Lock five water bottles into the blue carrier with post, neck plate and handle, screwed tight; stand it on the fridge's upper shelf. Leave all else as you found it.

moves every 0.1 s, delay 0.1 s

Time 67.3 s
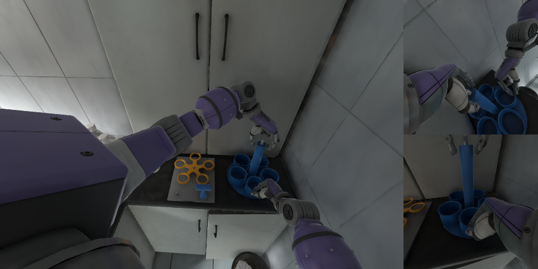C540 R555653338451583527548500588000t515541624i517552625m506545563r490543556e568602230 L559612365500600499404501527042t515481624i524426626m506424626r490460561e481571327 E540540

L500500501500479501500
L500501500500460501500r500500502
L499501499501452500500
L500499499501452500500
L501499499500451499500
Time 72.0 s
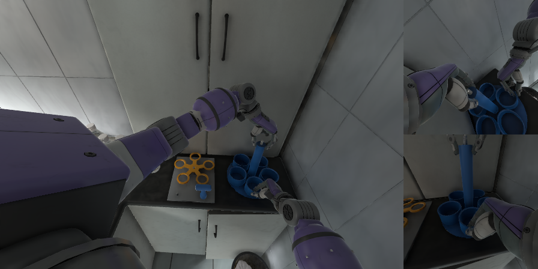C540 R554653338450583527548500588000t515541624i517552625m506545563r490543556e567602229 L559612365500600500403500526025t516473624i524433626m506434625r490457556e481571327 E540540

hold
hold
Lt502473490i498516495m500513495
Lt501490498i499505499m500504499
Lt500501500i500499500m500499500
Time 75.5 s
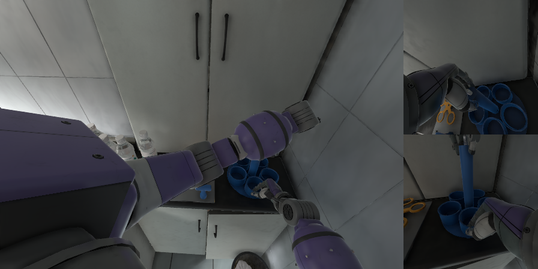C540 R555653338451583527548500588000t515541624i516553625m506545563r490543556e568602230 L559612365500600500539500408031t515477625i523430626m506430626r490460566e500580313 E540540

Lt500501500i500502500m500506500
Lt501493498i500506498m500503498
Lt502478494i499512496m499509496r500499498
Lt504465487i498518494m499514493r500500497
L500500500500511500500t504464486i497519494m499516493r500500497
L500500500500531500500t504464485i497520493m499517493r500500497e468508511
L499500500500545500500r500500497
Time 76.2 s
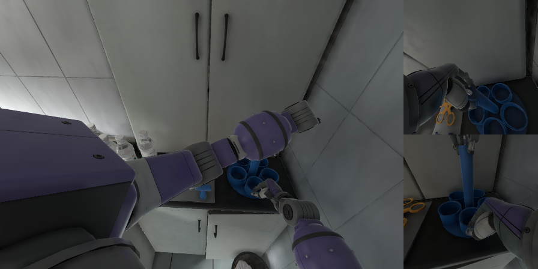C540 R554653338450583527548500588000t515541624i516553625m506545563r490543556e567602230 L559612365500600500534500406026t515474624i525433626m506434625r490460563e499581314 E540540

L499500500500550500500m500517493r500500497
L500500500500551499500r500500497
L500500500499550499500
L500500500499550500500i496521493r500499498
L500500500500550500500
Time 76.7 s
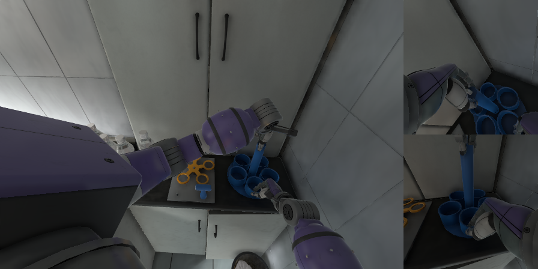C540 R555653338450583527548500588000t515541624i516552625m506545563r490543556e568602230 L559612365499600500440500420025t515473624i525433626m506434625r490459558e474582322 E540540

L499500500499551499500
L499500500499550499500r500499499
L499500500499549499500
L500500500499550500500
L500499499500540500500t505465486r500499499
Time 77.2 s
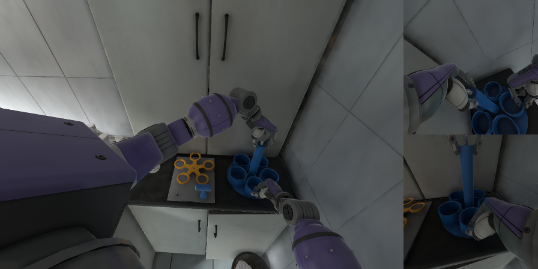C540 R554653338451583527548500588000t515541624i517552625m506545563r490543556e568602229 L559612365500600500400500491025t515473624i525433626m506434625r490458557e473575327 E540540

L500499499500519499500
L500499499
hold
hold
Lt502481495i498511497m500509497
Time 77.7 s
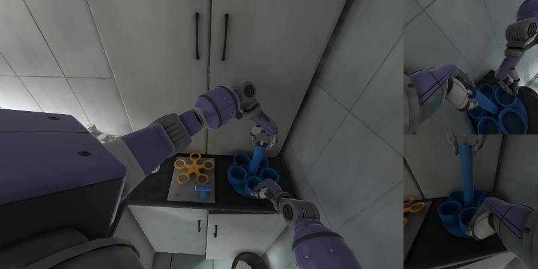C540 R554653338450583527548500588000t515541624i517552625m506545563r490543556e568602229 L559612365501600500404501528026t515474624i525433626m506434625r490457556e481570328 E540540

Lt500499500i500501500m500501500
Lt500501500i500499500m500499500
Lt500501500i500498500m500498500
Lt501501500i500498500m500498500
Lt501502500i500497500m500498500
Lt501506499i500494499m500492499r500501504
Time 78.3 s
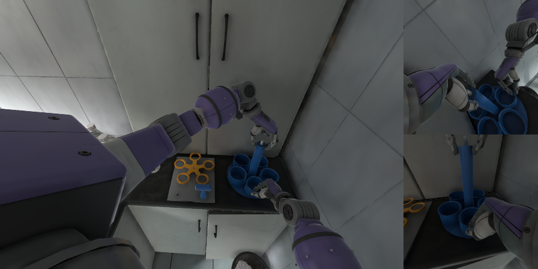C540 R555653338451583527548500588000t515541624i517552625m506545563r490543556e568602230 L559612365500600500404501528032t515477625i525430626m506430626r490457556e481570328 E540540

Li499495499r500501505
Lt500503500m500496500r500501505
Li499499500m500501500r500501505
L500500500500488500500t500499500r500501505
L500500501500468501500t500499500r500501504
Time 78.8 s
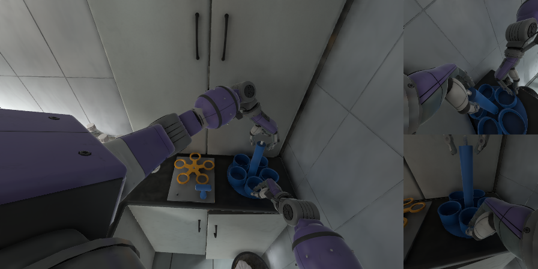C540 R554653338450583527548500588000t515541624i517552625m506545563r490543556e568602230 L559612365500600500402500521042t515482624i524425625m506425625r490459564e479571328 E540540

L499500500500455501500
L500500499500451500500
L500500499500451499500
L501500499500451499500
L501500500500450500500
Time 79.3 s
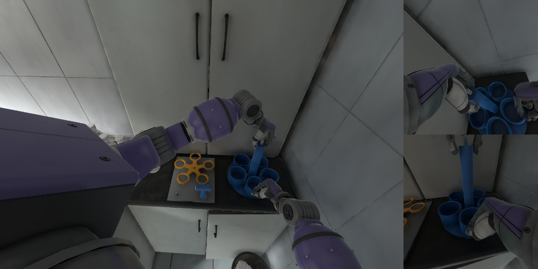C540 R555653338451583527548500588000t515541624i516552625m506545563r490543556e568602230 L559612365500600499422500437041t515481624i524425625m506426625r490460566e471579324 E540540

L501500500500450500500
L501501500501449501500
L500501500500450501500
L500500499500451501500
L501500499500451501500
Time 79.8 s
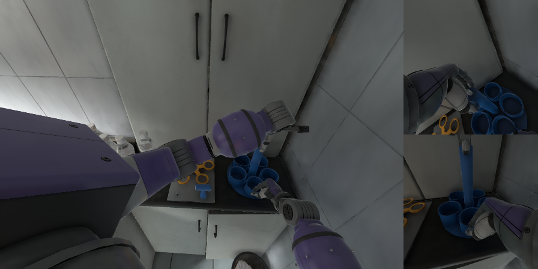C540 R554653338451583527548500588000t515541624i516552625m506545563r490543556e568602230 L559612365501600500506500400041t515481624i524425625m506426625r490460566e490582317 E540540

L501500499500462501500
L500500498500481502500
L499500499
hold
L500500500500500500500
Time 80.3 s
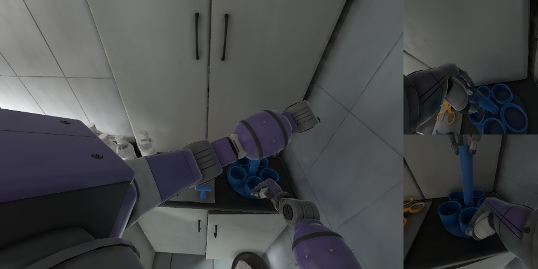C540 R555653338450583527548500588000t515541624i516552625m506545563r490543556e568602230 L559612365500600500540500408041t515481624i524425625m506426625r490460566e500580314 E540540

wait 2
Lt500496500i500504500m500504500
hold
Lt500496500i500504500m500504500
Lt500496500i500504500m501504500
Li500504500m501504500
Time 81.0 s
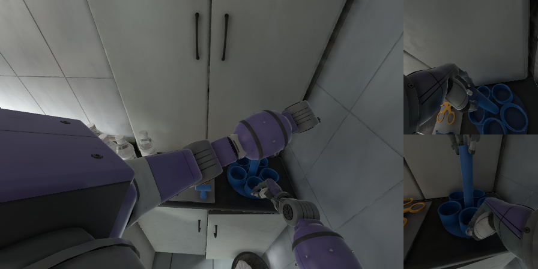C540 R554653338451583527548500588000t515541624i516552625m506545563r490543556e568602230 L559612365500600500540500408033t515477624i524430625m506430625r490459566e500580314 E540540

Lt500501500i500504500m500504500
Lt500499500i499500500m499500500
L500500500499504500500t501485497i499506499m499505498r500500499
L501501500499521500500t502471491i498512496m500511495r500500497e479504508
L500501500500539500500t503464486i498518494m500516493
L499500500500548500500t503466486r500500497
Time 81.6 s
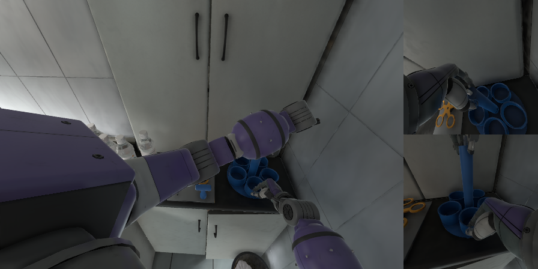C540 R554653338450582527548500588000t515541624i516553625m506545563r490543556e567602230 L559612365500600499527500404027t515474624i523432625m506433625r490459565e496581316 E540540

L499500500500550500500t503466486i498519494m499517493r500500497
L500500500500549499500
L500500500499550499500r500500497
L500500500499551499500e471487514
L500500500499550499500r500499497
